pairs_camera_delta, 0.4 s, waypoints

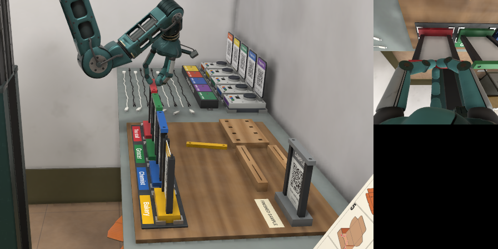R -97 -140 1542, -31 90 30, -33 20 -92, 9, tips 0 -9 147, 9 5 149, -17 10 153. Base. Camera 633, 5 -93 -36

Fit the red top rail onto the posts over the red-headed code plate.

position x=-1 y=+5 z=+2 rotation rx=+0.0 ry=+0.0 rz=+0.0 grip=-9 thumb thumb_x=+0 thumb_y=+1 thumb_z=+0 index index_x=-7 index_y=-4 index_z=-4 middle middle_x=+16 middle_y=-9 middle_z=-9 | base forward=+0 left=+0 turn_left=+0.0
